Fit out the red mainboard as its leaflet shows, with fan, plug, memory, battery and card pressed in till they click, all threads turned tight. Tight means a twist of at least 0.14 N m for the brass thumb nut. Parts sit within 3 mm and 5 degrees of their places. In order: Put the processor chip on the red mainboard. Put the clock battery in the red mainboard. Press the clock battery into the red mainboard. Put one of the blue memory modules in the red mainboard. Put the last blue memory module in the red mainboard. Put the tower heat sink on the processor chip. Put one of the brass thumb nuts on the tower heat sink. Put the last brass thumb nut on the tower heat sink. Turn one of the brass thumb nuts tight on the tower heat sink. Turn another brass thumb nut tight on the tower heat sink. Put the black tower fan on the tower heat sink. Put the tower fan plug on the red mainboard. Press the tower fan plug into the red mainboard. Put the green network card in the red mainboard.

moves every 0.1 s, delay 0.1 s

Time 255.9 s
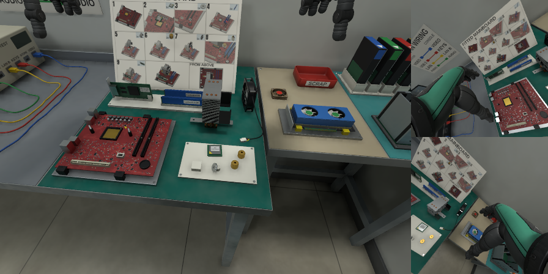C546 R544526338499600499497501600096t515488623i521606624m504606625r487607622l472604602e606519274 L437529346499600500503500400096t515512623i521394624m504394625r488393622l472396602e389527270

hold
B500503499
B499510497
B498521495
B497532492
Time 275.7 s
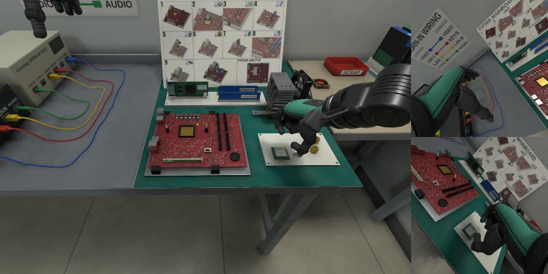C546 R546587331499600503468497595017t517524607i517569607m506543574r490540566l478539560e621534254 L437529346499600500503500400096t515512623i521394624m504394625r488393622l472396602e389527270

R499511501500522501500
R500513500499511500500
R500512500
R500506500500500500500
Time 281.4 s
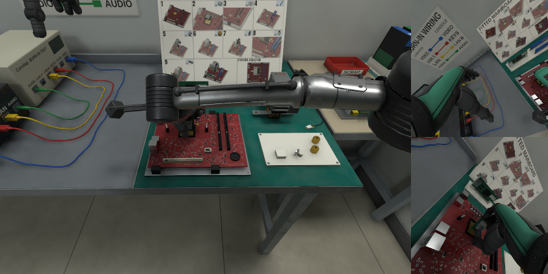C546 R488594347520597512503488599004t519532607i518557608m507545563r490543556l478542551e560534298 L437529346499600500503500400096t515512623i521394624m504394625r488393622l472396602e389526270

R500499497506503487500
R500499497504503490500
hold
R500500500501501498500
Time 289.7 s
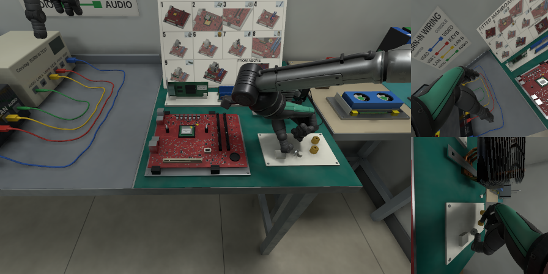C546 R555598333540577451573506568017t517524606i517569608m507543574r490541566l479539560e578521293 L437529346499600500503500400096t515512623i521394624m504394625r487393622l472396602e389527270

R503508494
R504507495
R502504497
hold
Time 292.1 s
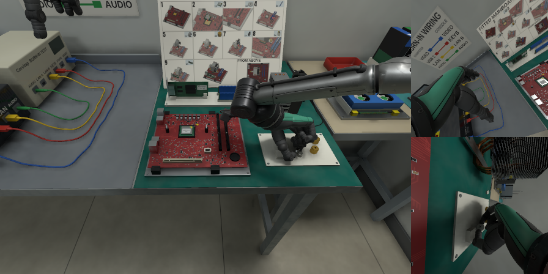C546 R557602330543574448572507569006t518532606i518564607m507543568r490540561l479540555e578523293 L437529346499600500503500400096t515512623i521394624m504394625r488393622l472396602e389527270

R500498500m500500497l500501498
R499492501m500501498r499501498
R498485501t500503499m500501498l500501499
R494482500501497504500r500501499l500501499e504487496
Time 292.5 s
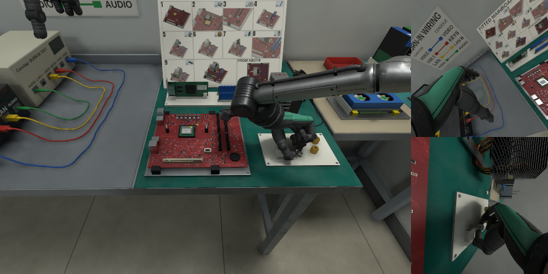C546 R556600330543574448572507569006t518532606i518563607m507544565r490541558l479541553e579522292 L437529346499600500503500400096t515512623i521394624m504394625r488393622l472396602e389527270

R490484500502493510500r500501499
R484489498504489517500
R479494496505485523500
R477497495506483526500
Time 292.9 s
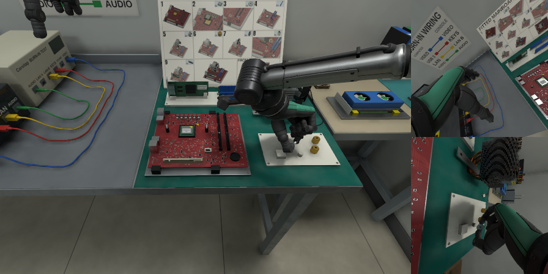C546 R552594330536581454564514576006t518532606i518563607m507544564r490542557l478541552e584518289 L437529346500600500503500400096t515512623i521394624m504394625r488393622l472396602e389527270

R477497495506483527500
R477497495506483527500e536506476
R477498495506483527500e533507475
R477499495506483527500
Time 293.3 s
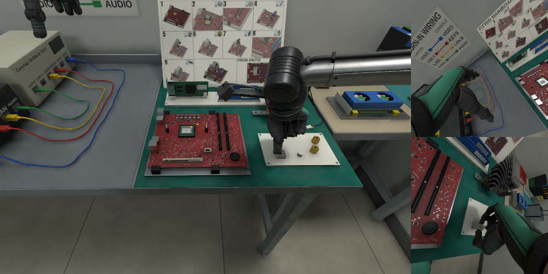C546 R540593329508595470531526592006t518532606i518563607m507544564r490542557l478541552e602519278 L437529346500600500503500400096t515512623i521394624m504394625r488393622l472396602e389526270

R477498496506483527500
R477500496505483527500
R477500497506482528500
R477501496506482528500
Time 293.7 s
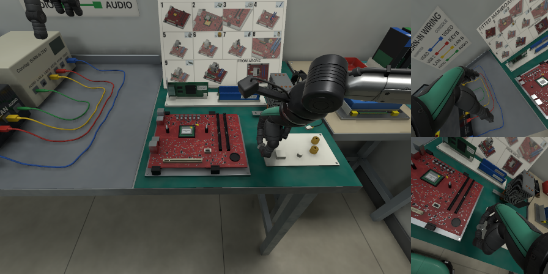C546 R530593328481595477501524597006t518532606i518563607m507544564r490542557l478541552e610525271 L437529346499600500503500400096t515512623i521394624m504394625r487393622l472396602e389527270

R477501496506483527500
R477503496506484526500
R480506497505485524500
R488511500503491516500e500512501
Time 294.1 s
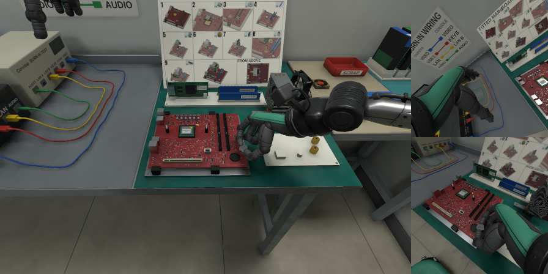C546 R518592326451584476470509595006t518532606i518563607m507544564r490542557l478541552e616533264 L437529346499600500503500400096t515512623i521394624m504394625r488393622l472396602e389527270

R496514501
R499510500
hold
hold
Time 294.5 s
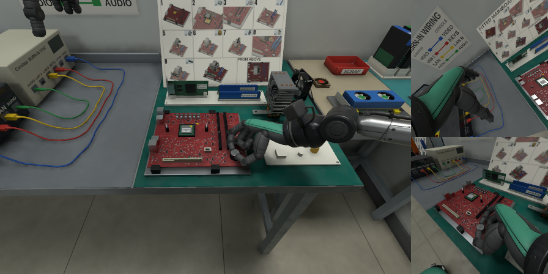C546 R515595325442577474461502592006t518532606i518563607m507544564r490542557l478541552e616536264 L437528346499600500503500400096t515512623i521394624m504394625r488393622l472396602e389526270

hold
R501501500502508500500
R502502499503515500500
R501502497503517501500
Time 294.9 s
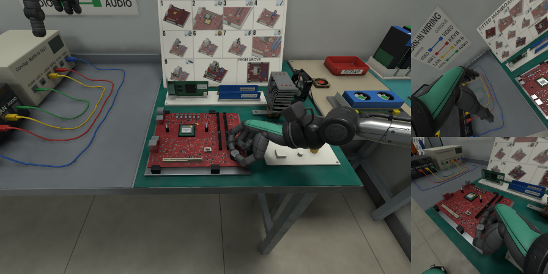C546 R515596326441578478466501594006t518532606i518563607m507544564r490542557l478541552e616535264 L437528346499600500503500400096t515512623i521394624m504394625r488393622l472396602e389526270

R499501497503518501500e505517490
R500500499503516501500
R500500500503512501500
R500500501502507500500
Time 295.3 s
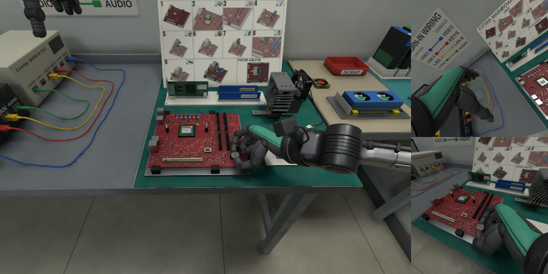C546 R515597326437578496490497599006t518532606i518563607m507544564r490542557l478541552e618540260 L437528346499600500503500400096t515512623i521394624m504394625r488393622l472396602e389526270

hold
hold
Rm500500501r500500501
Rt500501500i500498500m500500502l500499501
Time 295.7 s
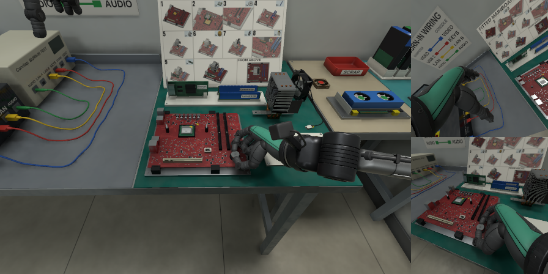C546 R515597326437578501496495600006t518532606i518563607m507544564r490542557l478541552e618542260 L437529346499600500503500400096t515512623i521394624m504394625r488393622l472396602e389526270

R501502500r500500502
R501504500m500500502l501499502
R501504500r500500502
R500505500
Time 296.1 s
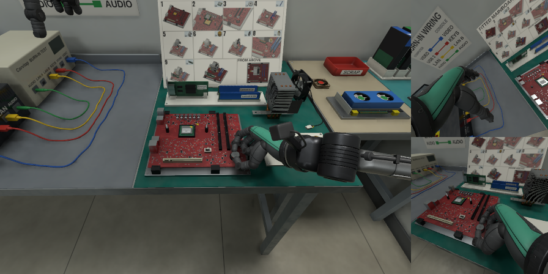C546 R516597326437578502496495600006t519532606i518563608m507544567r490542559l479540554e618542260 L437529346499600500503500400096t515512623i521394624m504394625r488393622l472396602e389527271

R500506500t499502500
R500506500i501497499
R500507500r500500499l500500499
Rt498503500i500496499m500500499r500500498l500501499
Rm500500498l500501498
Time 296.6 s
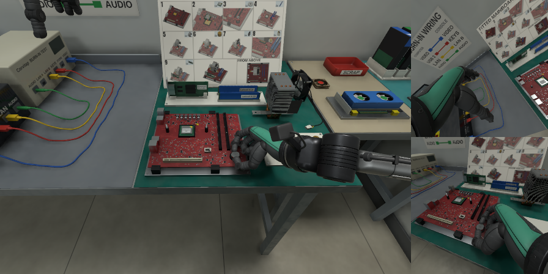C546 R516597327437578502496494600006t520532605i518563607m507544567r490542560l479540554e618542260 L437529346499600500503500400096t515512623i521394624m504394625r488393622l472396602e389527271

Rr500501498
hold
hold
R500504500499500498500
R500501500499500496500
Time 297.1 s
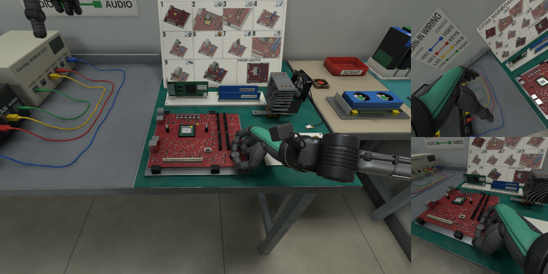C546 R516597327437578502496494600006t519532605i518563607m507544565r490543558l478541552e618542260 L437529346499600500503500400096t515512623i521394624m504394625r488393622l472396602e389527271

R500501500499500490500
R499501501500500484500i501496498m500500499
R499501501500499480500
R500502501500499479500
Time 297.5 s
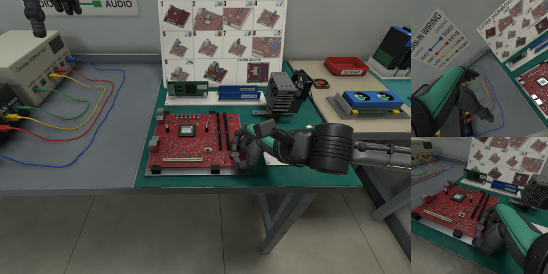C546 R516597326455589501494496600006t519532606i518562607m507544564r490543558l478541552e615540266 L437528346499600500503500400096t515512623i521394624m504394625r488393622l472396602e389526271

R500502501500499478500
R500502501500499478500e481488525
R501503501500499479500
R501503501501499481500
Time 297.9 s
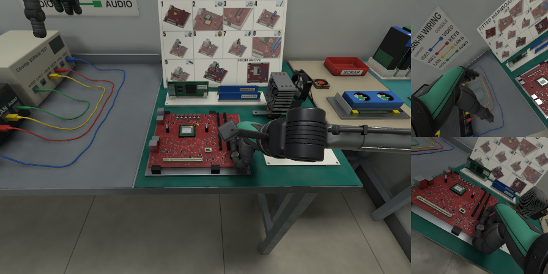C546 R516597326480598500491498600006t519532606i518562607m507544564r490543558l478541552e609537273 L437528346499600500503500400096t515512623i521394624m504394625r487393622l472396602e389526271

R502503500500500488500
R502503501500500495500
hold
hold
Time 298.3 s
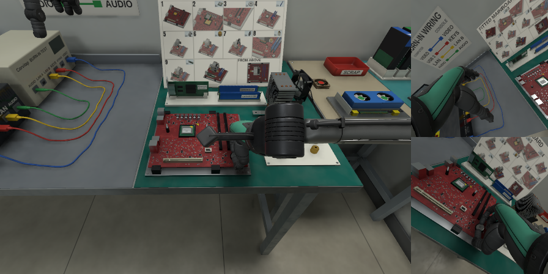C546 R517598326494600501490499600006t520532605i518562607m507544564r490543558l478541552e603534279 L437529346499600500503500400096t515512623i521394624m504394625r488393622l472396602e389526271

R502503501501500500500i500497499
R502502501502500500500t497502500i500498499m500500501
R502502501502500500500i500499500m500500502r500499501l500500501
R503503501503500500500t497501500m500500503r500499502l500499502
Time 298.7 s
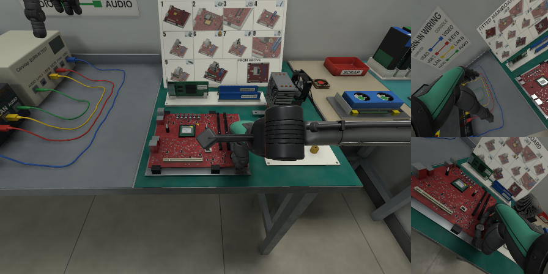C546 R517598326494600503490497599006t520532606i518562607m507544565r490543558l478541552e603534279 L437529346499600500503500400096t515512623i521394624m504394625r488393622l472396602e389527271

Rm500500503r500499503
R503504501501500500500l501499502
Rm500499502r500500502
Ri500499500l500500502
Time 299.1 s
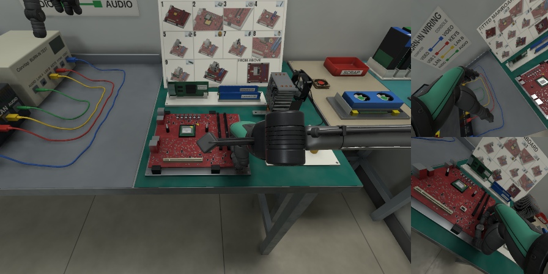C546 R517598327494600506490494599006t520532605i518563607m507544568r490541561l479540555e604535279 L437529346500600500503500400096t515512623i521394624m504394625r488393622l472396602e389527271

Rm500500502
Rr500499501l500500501
Rt498500501
R502502501t499500500i500499500m500500499r499500500
R501501500t500499500i500501500r500501499
